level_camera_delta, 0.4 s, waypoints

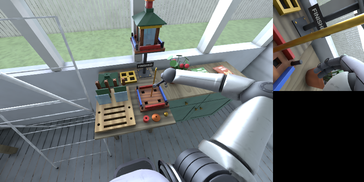R 192 494 469, 29 95 8, -9 -5 99, 46, tips 13 10 105, 20 69 106, 6 69 106, -8 34 55. Base. Head -15 51. Camera 1440, 0 78 63, 100 0 0

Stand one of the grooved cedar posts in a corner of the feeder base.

R451422538495495524488t500506500i500493500m500494500r500500499 B500500500
